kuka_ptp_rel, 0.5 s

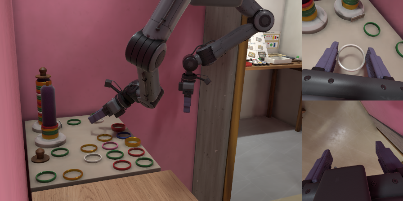R joints -55 9 -12 118 10 -63 6, 80 -215 39, 0 0 -100, 0 -100 0, 94. L joints 29 27 -106 85 55 -48 -124, 426 93 65, 81 -6 -58, -8 -100 0, 59. Torso joints 615. Base. Camera 28 1309 519, 14 -95 -29, -99 -15 3

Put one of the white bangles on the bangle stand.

R: PTP_REL {A1 0.01, A2 0.00, A3 -0.05, A4 -0.03, A5 0.04, A6 0.02, A7 0.00}
L: PTP_REL {A1 8.55, A2 12.05, A3 3.29, A4 19.90, A5 -2.70, A6 -8.59, A7 -4.20}
L: GRIP(54.0)
